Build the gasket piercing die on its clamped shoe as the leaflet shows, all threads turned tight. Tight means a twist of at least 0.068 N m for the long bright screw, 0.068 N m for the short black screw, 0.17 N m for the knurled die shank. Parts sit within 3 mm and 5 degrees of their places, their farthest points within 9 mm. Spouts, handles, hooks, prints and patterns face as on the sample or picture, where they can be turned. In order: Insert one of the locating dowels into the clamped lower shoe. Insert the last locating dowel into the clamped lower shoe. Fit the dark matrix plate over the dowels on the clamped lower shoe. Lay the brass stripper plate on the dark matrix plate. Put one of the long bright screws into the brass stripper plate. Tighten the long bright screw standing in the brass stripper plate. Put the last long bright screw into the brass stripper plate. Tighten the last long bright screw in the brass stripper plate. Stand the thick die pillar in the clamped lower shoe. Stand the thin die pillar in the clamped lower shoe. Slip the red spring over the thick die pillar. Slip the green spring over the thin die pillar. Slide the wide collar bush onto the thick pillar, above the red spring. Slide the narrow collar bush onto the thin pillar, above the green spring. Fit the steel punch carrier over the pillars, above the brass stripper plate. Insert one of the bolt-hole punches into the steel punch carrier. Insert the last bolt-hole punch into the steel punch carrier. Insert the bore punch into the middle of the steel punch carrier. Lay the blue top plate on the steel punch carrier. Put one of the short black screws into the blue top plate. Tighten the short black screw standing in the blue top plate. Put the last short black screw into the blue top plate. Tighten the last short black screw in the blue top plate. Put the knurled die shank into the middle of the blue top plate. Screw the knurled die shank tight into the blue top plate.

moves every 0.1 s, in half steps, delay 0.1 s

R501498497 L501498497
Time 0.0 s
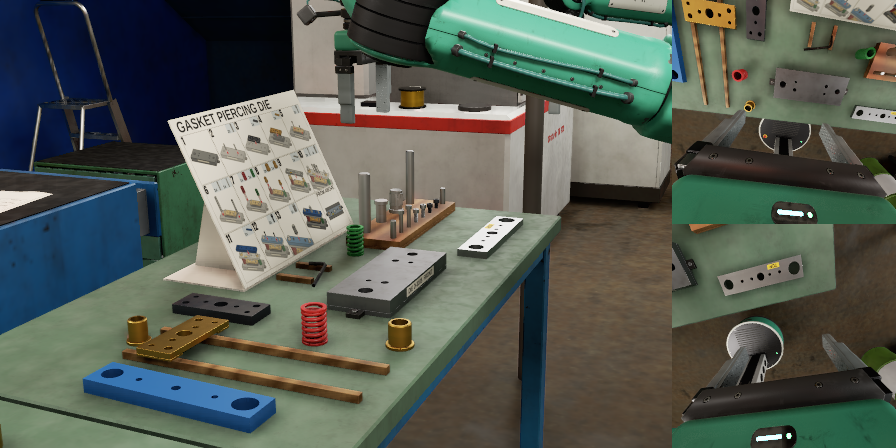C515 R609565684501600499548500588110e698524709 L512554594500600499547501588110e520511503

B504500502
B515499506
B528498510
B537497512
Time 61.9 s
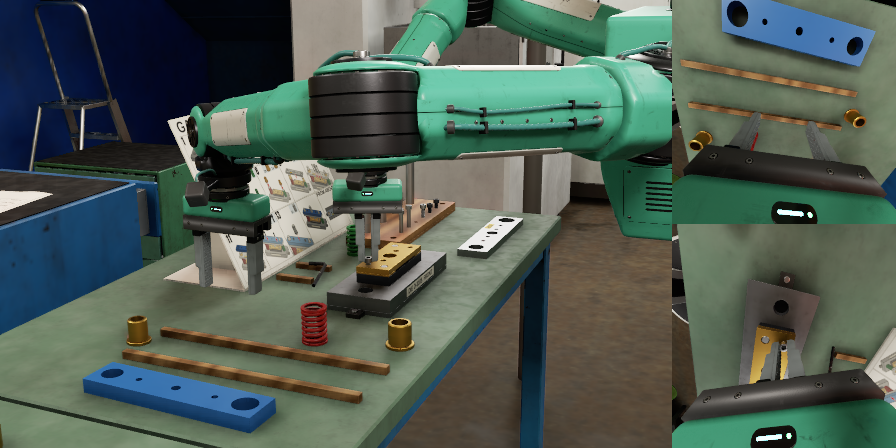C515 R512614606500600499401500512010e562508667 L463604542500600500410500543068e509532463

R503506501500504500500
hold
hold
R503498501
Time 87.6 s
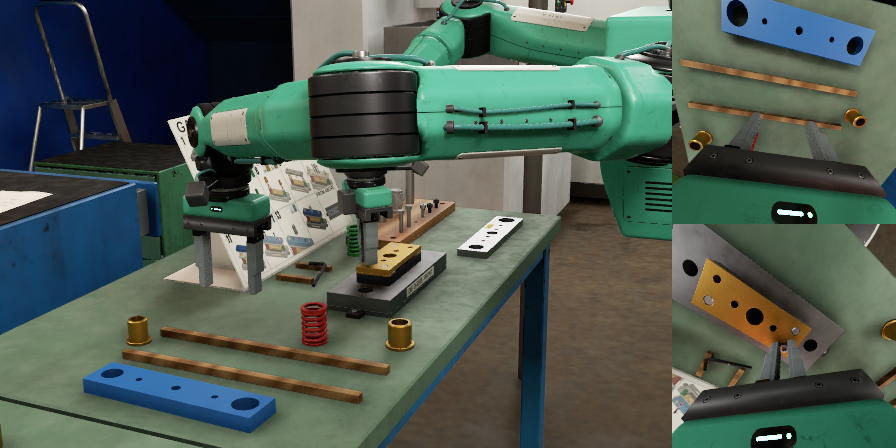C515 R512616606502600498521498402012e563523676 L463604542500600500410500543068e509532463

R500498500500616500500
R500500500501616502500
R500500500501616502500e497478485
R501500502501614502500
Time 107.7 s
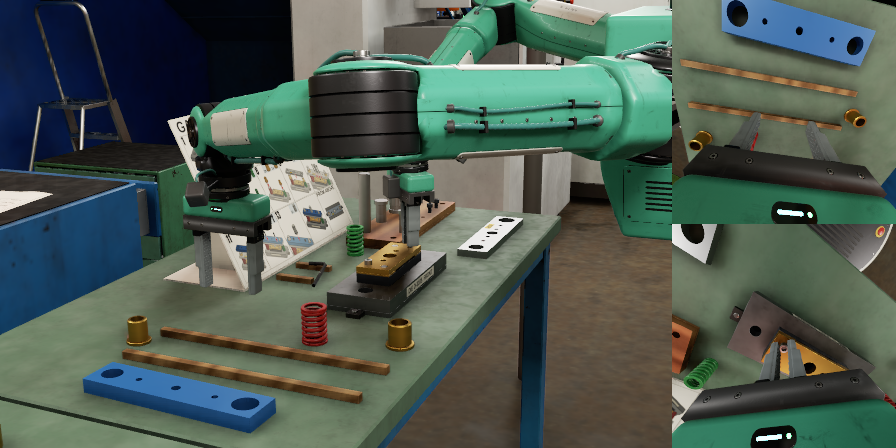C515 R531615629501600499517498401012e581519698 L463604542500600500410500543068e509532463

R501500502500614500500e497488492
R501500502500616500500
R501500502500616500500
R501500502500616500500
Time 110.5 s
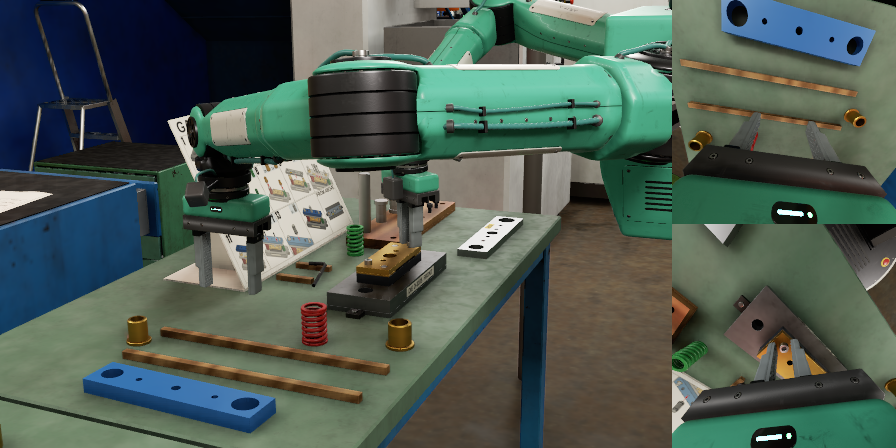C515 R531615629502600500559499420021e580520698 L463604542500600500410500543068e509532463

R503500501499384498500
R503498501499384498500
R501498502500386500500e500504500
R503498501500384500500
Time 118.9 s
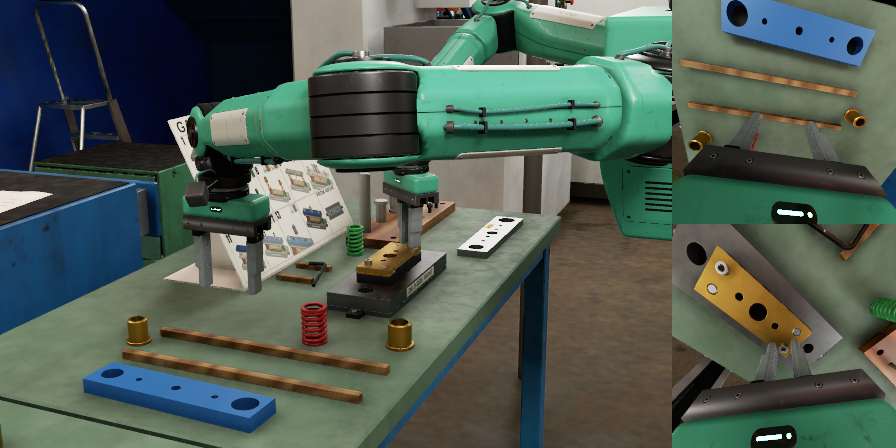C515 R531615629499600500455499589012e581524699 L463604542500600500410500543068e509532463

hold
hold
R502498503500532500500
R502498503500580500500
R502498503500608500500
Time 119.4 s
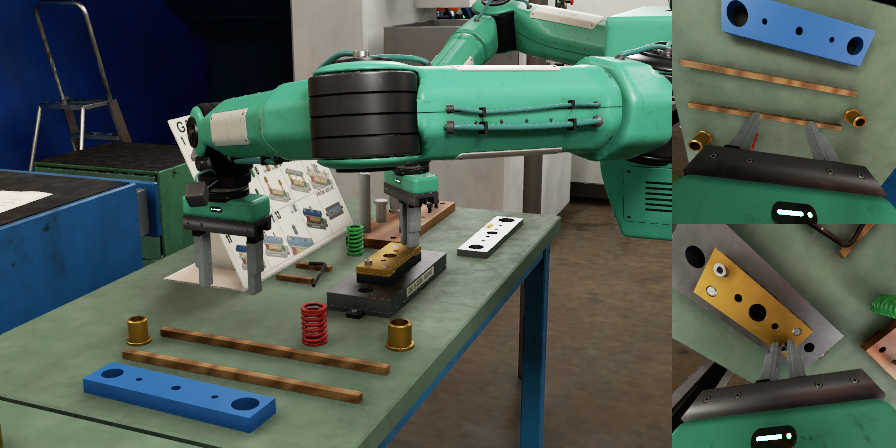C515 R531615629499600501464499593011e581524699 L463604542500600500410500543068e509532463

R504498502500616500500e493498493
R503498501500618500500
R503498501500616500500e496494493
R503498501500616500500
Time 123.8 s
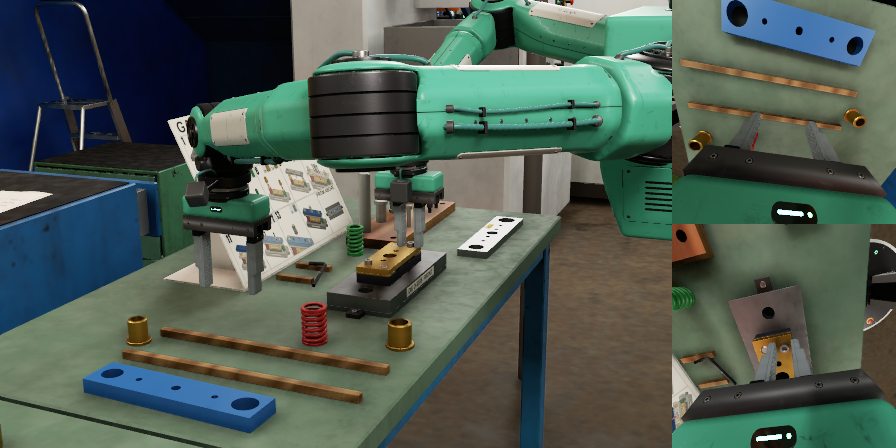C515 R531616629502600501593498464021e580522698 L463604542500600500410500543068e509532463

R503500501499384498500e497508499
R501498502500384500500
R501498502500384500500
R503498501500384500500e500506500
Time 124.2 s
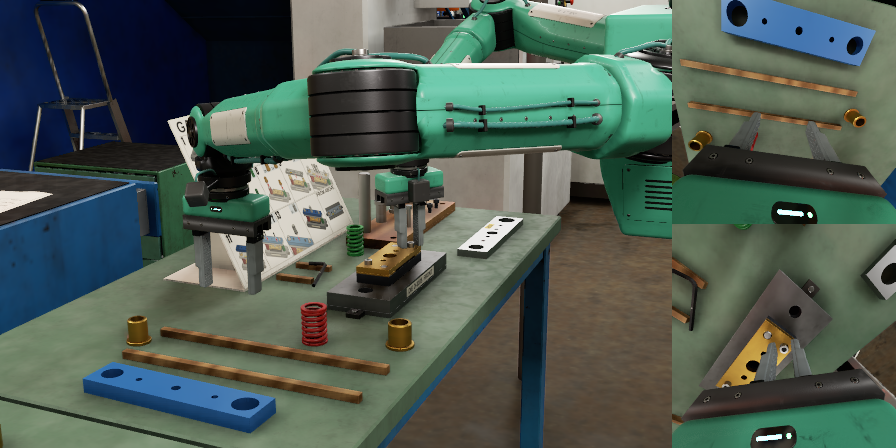C515 R531616629501600502587498550021e580523698 L463604542500600500410500543068e509532463

R503498501500384500500
R503498501500384500500
R503498501500410500500e500500500
R503500501500448500500
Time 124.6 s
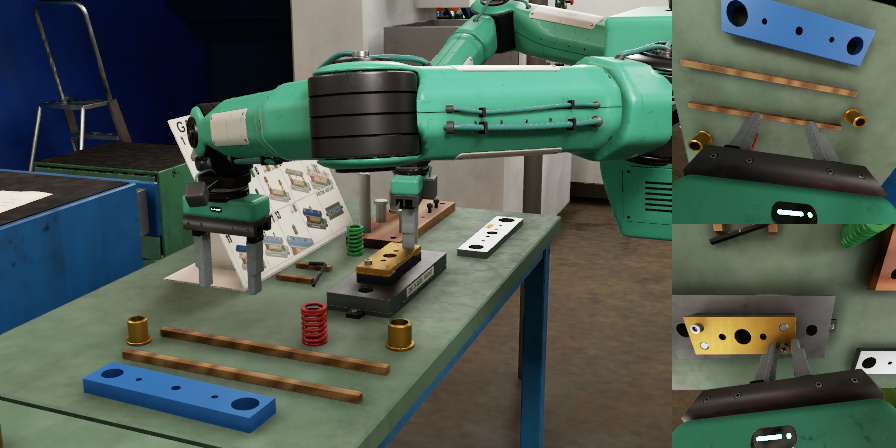C515 R531616629500600502515498599021e581524699 L463604542500600500410500543068e509532463

R500498500500478500500
R501498502
hold
hold
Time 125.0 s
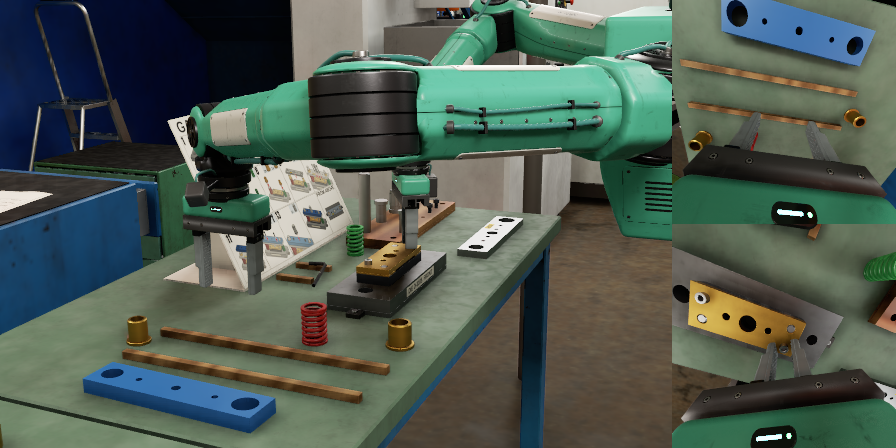C515 R531616629499600501491499600021e581524699 L463604542500600500410500543068e509532463

R503500501500500500479
hold
hold
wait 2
R502498503500532500500
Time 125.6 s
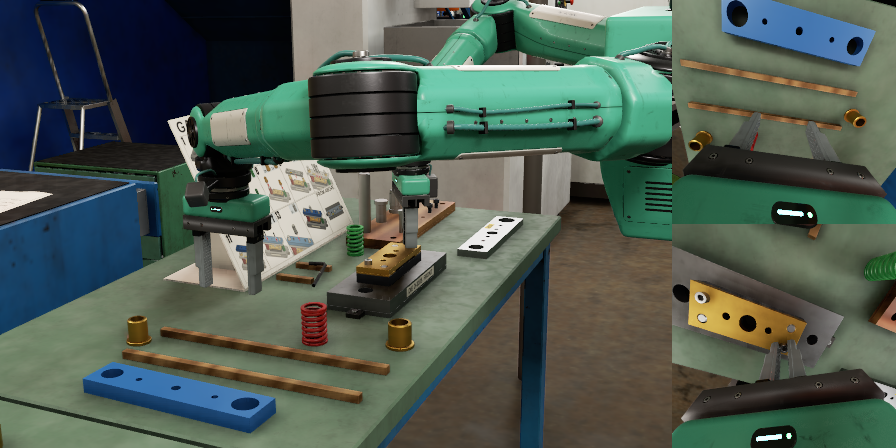C515 R531616629500600501490499600012e581524699 L463604542500600500410500543068e509532463

R504500502500580500500
R504500502500608500500e495500496
R504500502500616500500
R503500501500616500500
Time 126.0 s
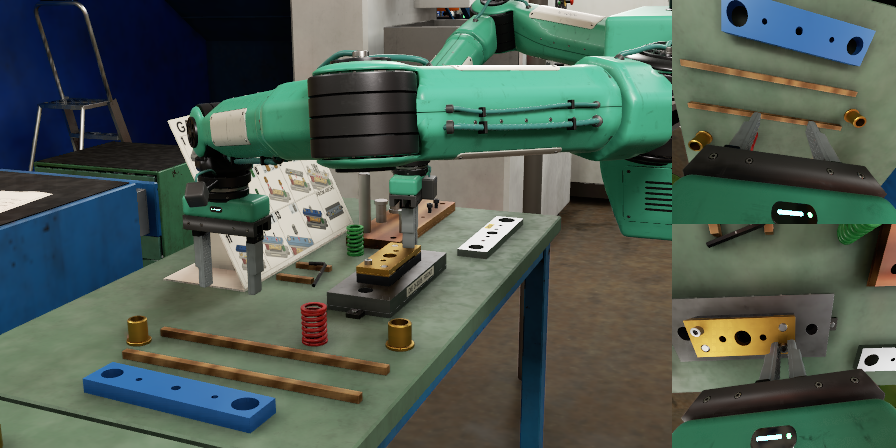C515 R531616629501600501540498592012e581523699 L463604542500600500410500543068e509532463

R503500501500614500500e498496497
R503500501500614500500
R503500501500616500500
R503500501500616500500e499496498
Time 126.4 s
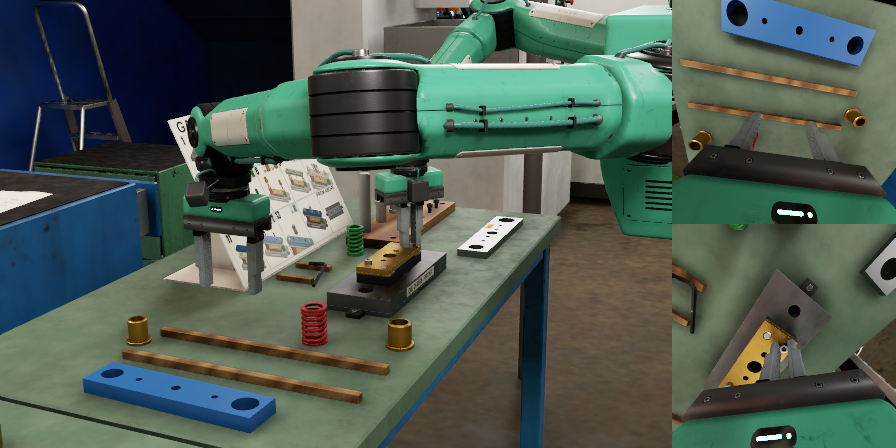C515 R531616629502600501596498526012e580523698 L463604542500600499410500543068e509532463

R502500499500616500500
R502500499500616500500
R502500499500616500500e499496498
R502500499500616500500
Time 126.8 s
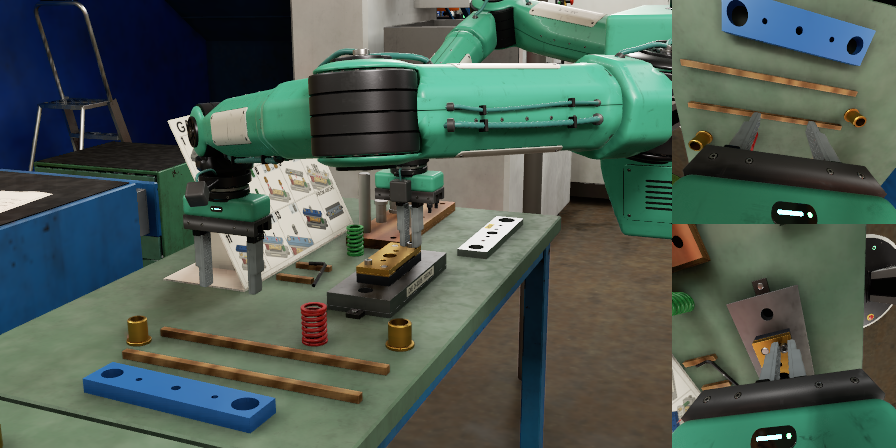C515 R531616629502600500587498450012e581522698 L463604542500600500410500543068e509532463

R500500500500614500500
R500500500499616503500e499490496
R500500500499616503500
R500500500500616500500
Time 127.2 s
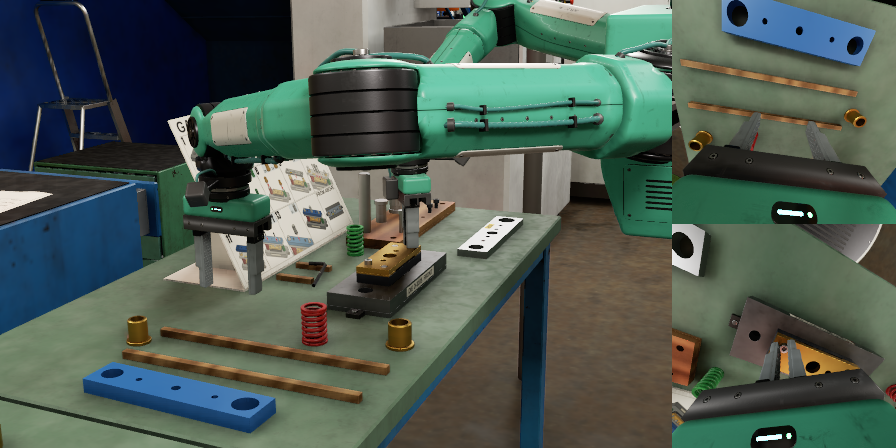C515 R531616629501600498504498400012e581519698 L464604542500600499410500543068e509532463

R500500500500616500500e496492493
R498500501500616500500
R498500501501614502500
R499500503501612502500e496486491
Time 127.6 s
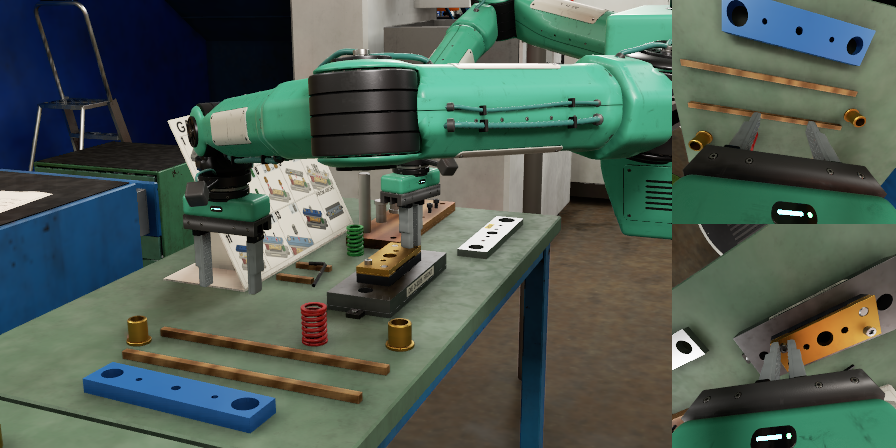C515 R531616629500600498425499434011e580517697 L463604542500600500410500543068e509532463

R499500503500608500500
R499500503500584500500
R499500503501550502500
R501500502499526503500
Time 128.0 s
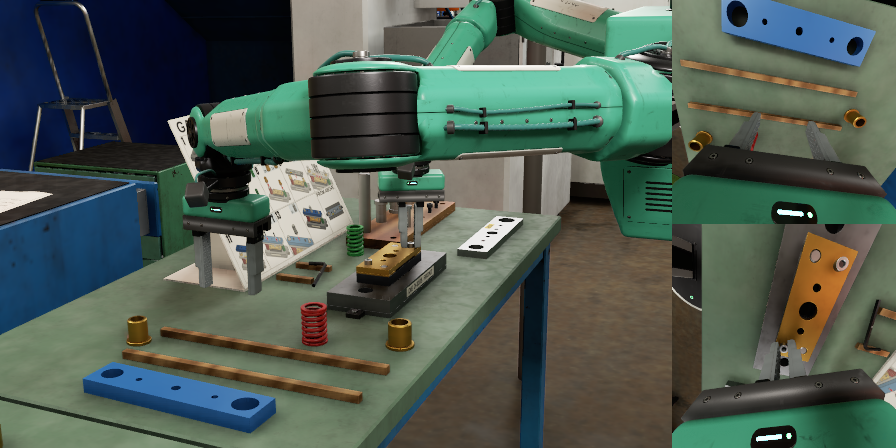C515 R531616629499600499400499504012e580515695 L463604542500600500410500543068e509532463

R500500500499516503500
hold
R500500500500502500500
hold
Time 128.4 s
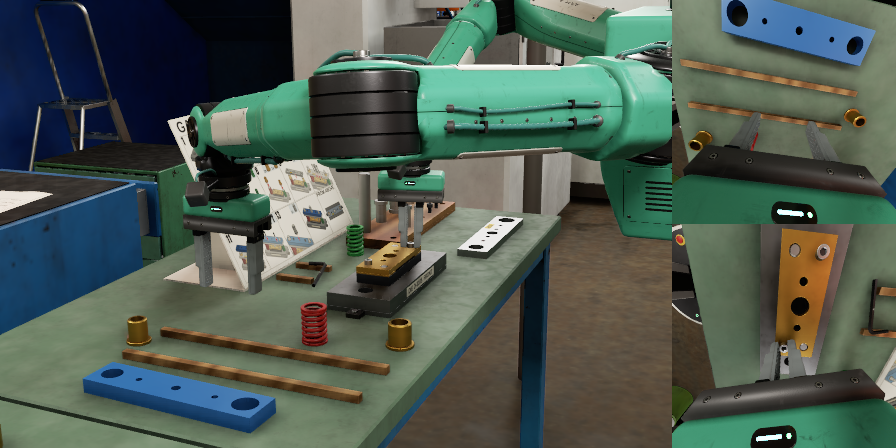C515 R531616629499600500402499518012e580514695 L463604542500600500410500543068e509532463

hold
R503498501500500500500
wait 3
R503498501500500500510
R503498501500500500509
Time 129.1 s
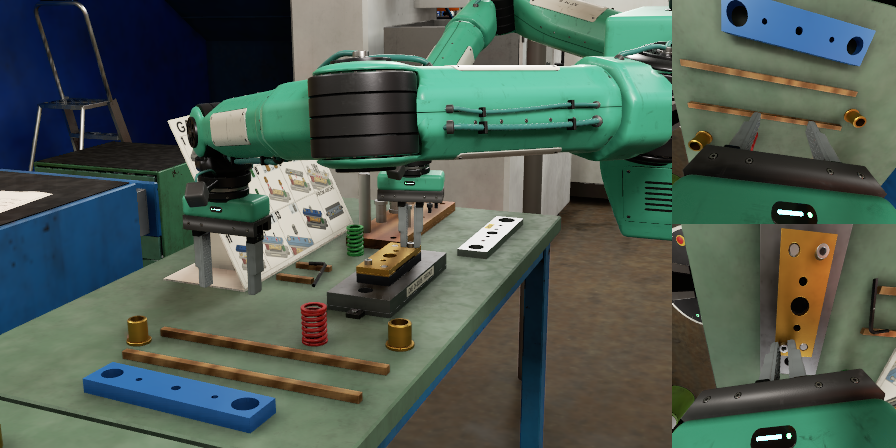C515 R531616629499600500402499519012e580514695 L463604542500600500410500543068e509532463

hold
hold
R501500502500496500500
R501500502498474501500
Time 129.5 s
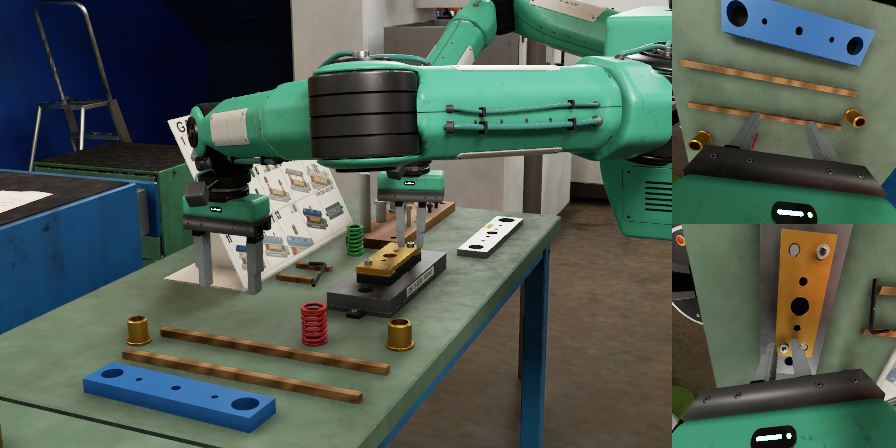C515 R531616629499600500402499518021e580514695 L463604542500600500410500543068e509532463

R502498499498454501500
R503498501500464500500
hold
hold
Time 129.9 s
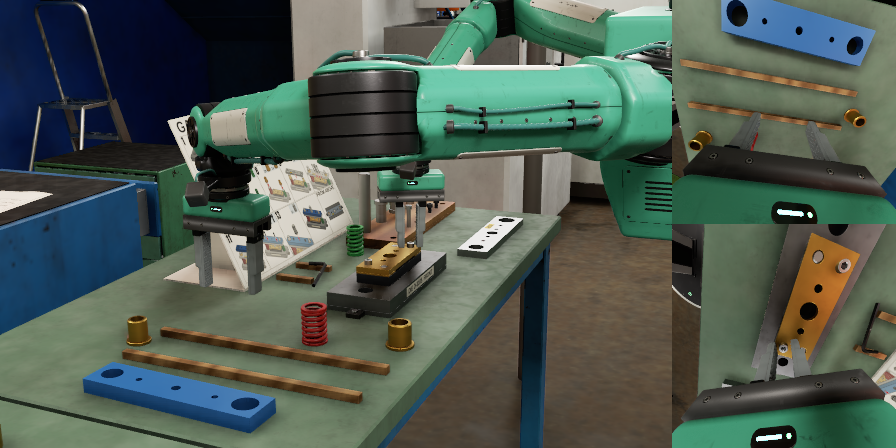C515 R531616629499600499400499495021e580516696 L463604542500600500410500543068e509532463

R503500501501500502479
hold
R500498500498500501500
hold
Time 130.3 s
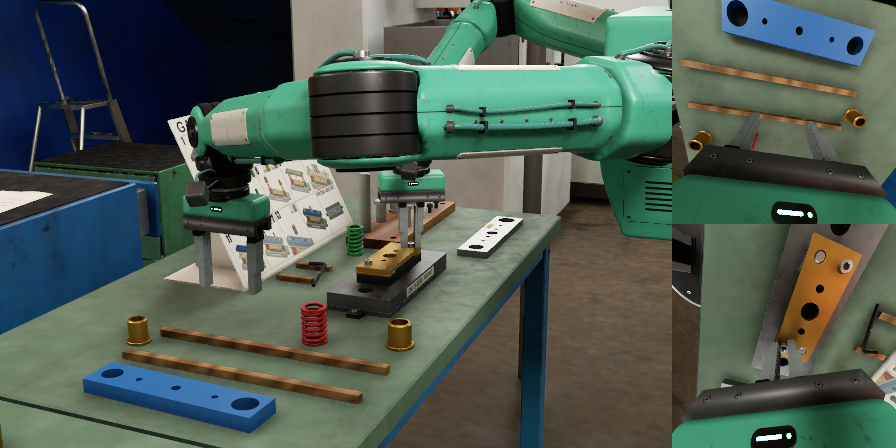C515 R531616629499600499400499494012e580516696 L463604542500600500410500543068e509532463

R500498500500504500500
R500498500500522500500
R500498500499542503500
R500498500499538503500
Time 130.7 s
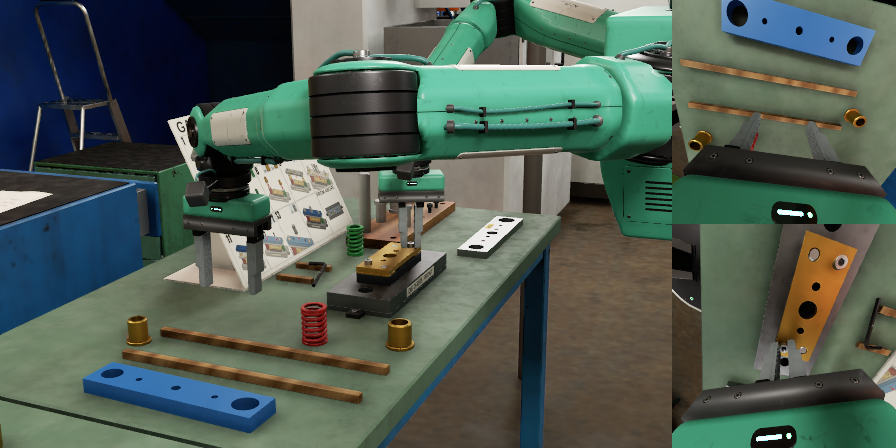C515 R531616629499600499400499504012e580516696 L463604542500600500410500543068e509532463

R500498500500520500500
R501498502500508500500
hold
hold
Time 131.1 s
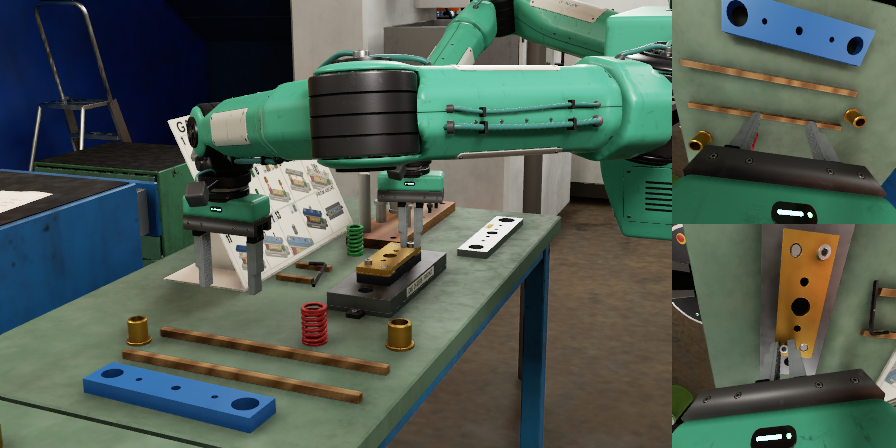C515 R531616629499600499402499517012e580515696 L463604542500600500410500543068e509532463

R501498502499502503510
R500498500499502503509
hold
R503498501500500500500
R504492502
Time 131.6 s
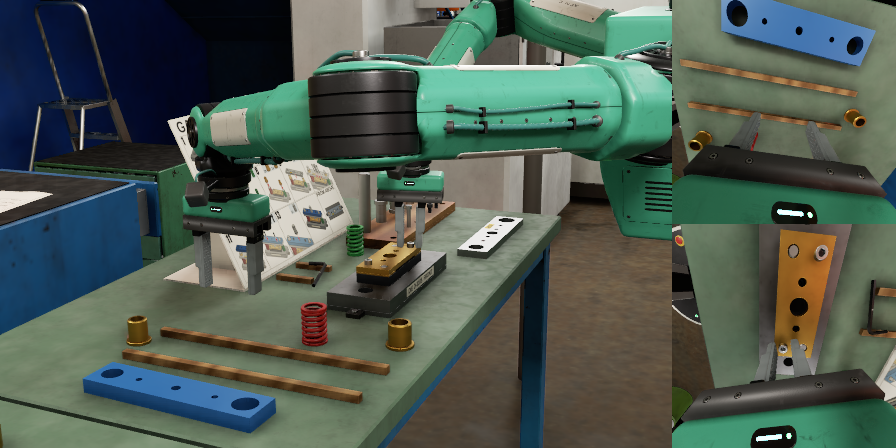C515 R531616629498600499402498518021e580515696 L463604542500600500410500543068e509532463

R503482501
R501466512500500500519e511480502
R493448536
R485440561
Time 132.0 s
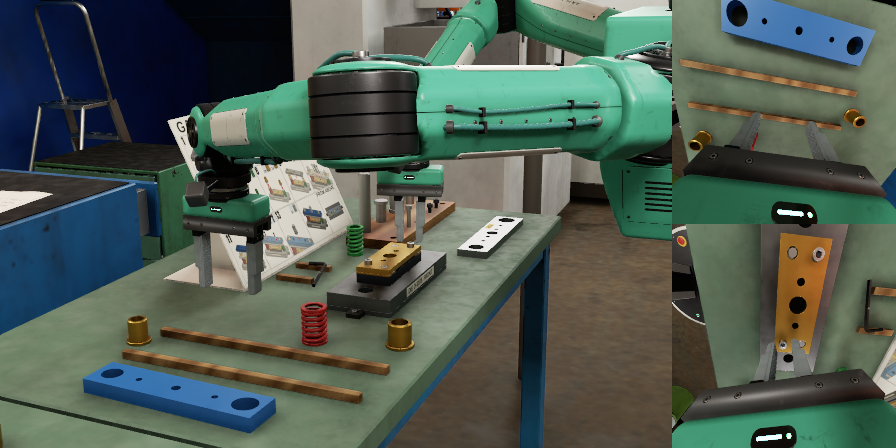C515 R530612630498600499402499518031e582513696 L463604542500600500410500543068e509532463

R479446579
R476456593
R474464594502500499500
R473468596
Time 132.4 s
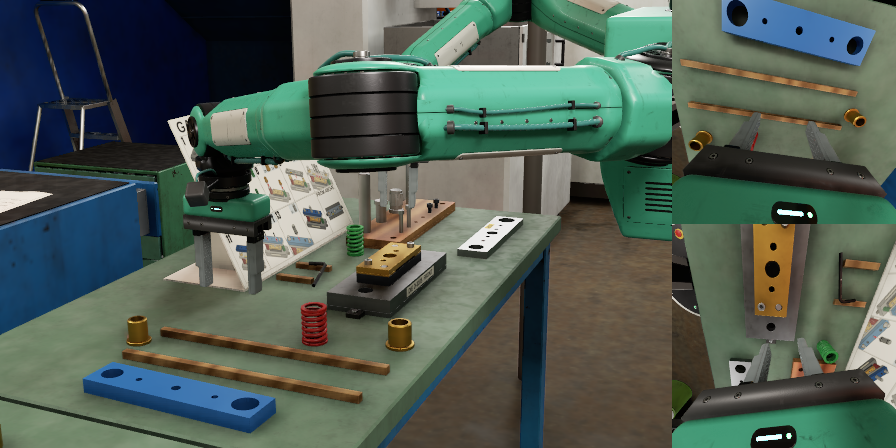C515 R526601647498600499402499518040e592509704 L463604542500600500410500543068e509532463

R471470597
R472472598
R472474598502500499500
R473478593e507506507
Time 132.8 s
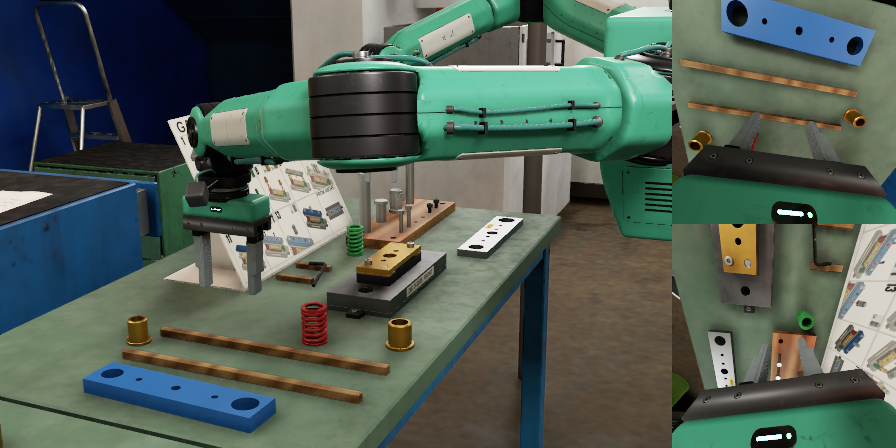C515 R519594668499600500402499518040e600510709 L463604542500600500410500543068e509532463

R478480585e503506505
R484484566500500500500e499506503
R489490541
R496494522
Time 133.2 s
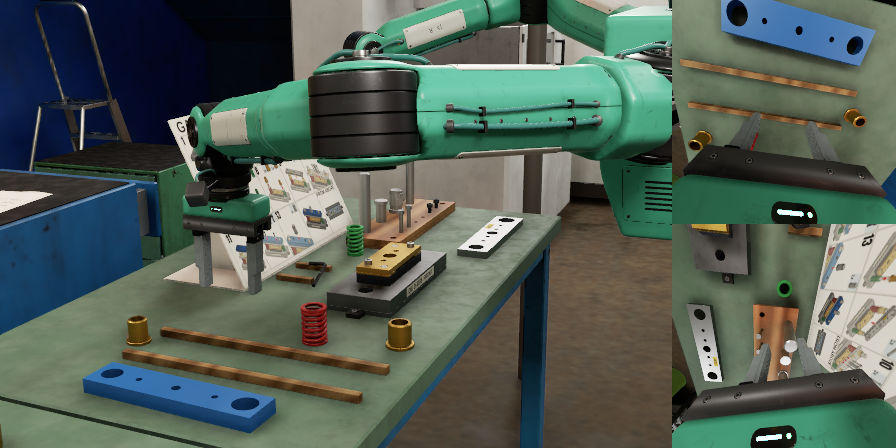C515 R514590687500600499402500518040e602511711 L463604542500600499410500543068e509532463

R500498507
R501498502
hold
hold
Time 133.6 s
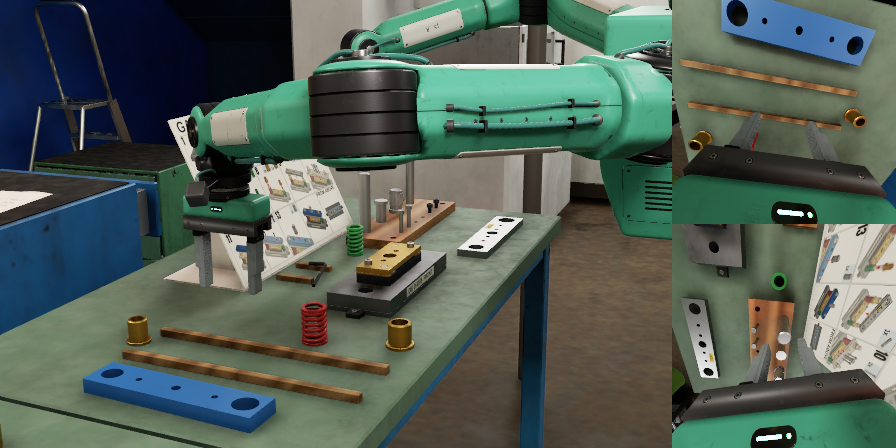C515 R513589690500600500402500518040e602512711 L463604542500600499410500543068e509532463

R502514499
R502534499
R500554500
R500566500
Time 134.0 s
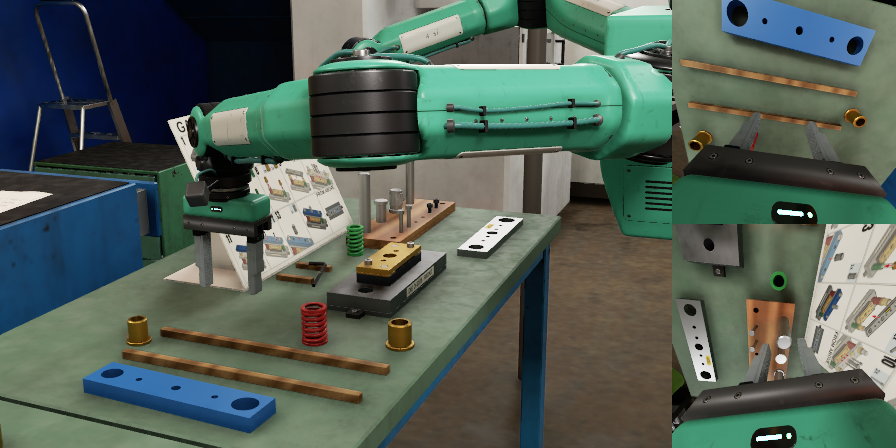C515 R513595690500600500402500518040e601513711 L463604542500600499410500543068e509532463

R503572501
R504568499
R504556499
R503542501
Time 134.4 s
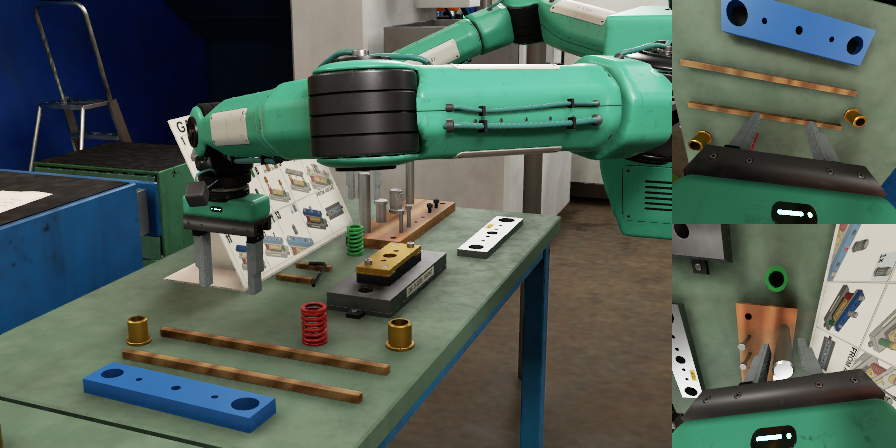C515 R513610690500600500402500518040e598521711 L463604542500600499410500543068e509532463

R502530499500502500500
R502518499
hold
hold
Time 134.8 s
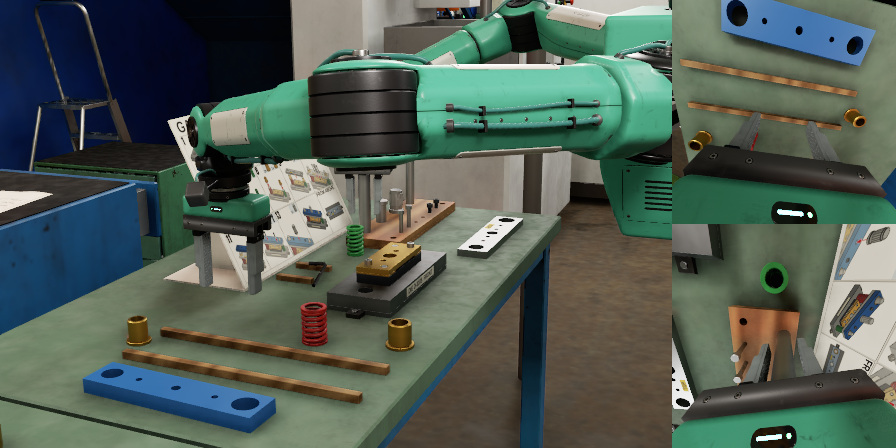C515 R513617690500600500402500519040e597525711 L463604542500600499410500543068e509532463

R503498501500500500460
R501498502
hold
hold
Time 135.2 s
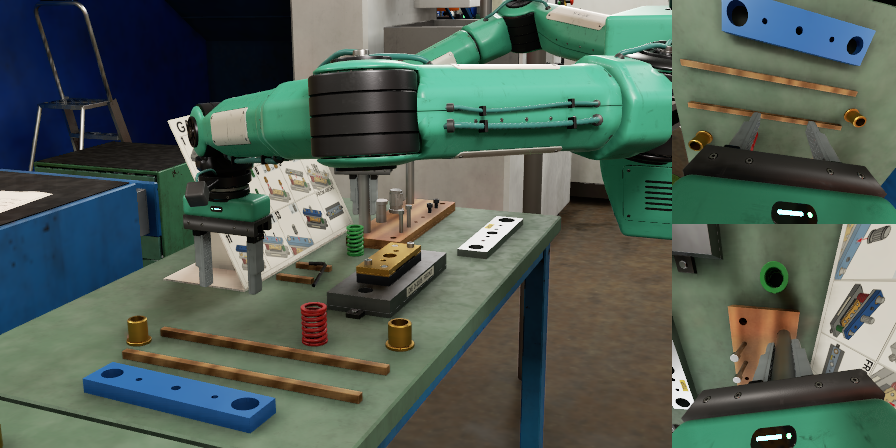C515 R513617690501600500402501519023e597525711 L463604542500600499410500543068e509532463

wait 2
R502478499e497486495
R502456496
R502438470501494502500
R502430443501490502500
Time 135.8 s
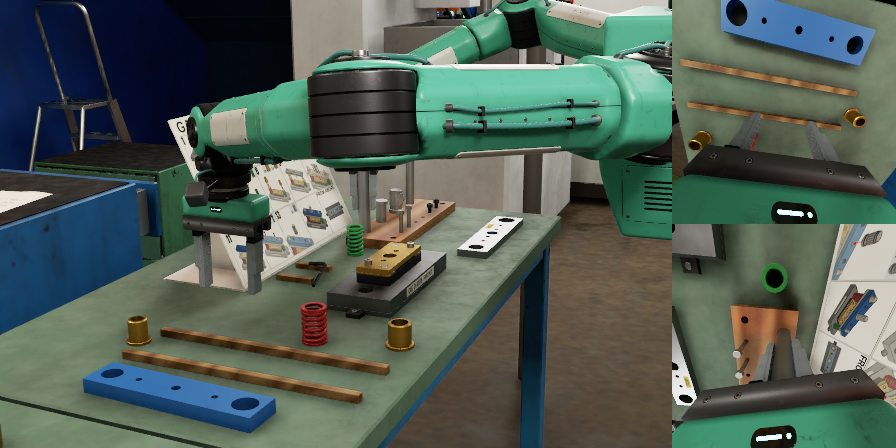C515 R512613690501600500402501519023e597522711 L463604542500600499410500543068e509532463

R501432422500488500500
R500442411499486498500
R501454408500486500500
R500460406500486500500
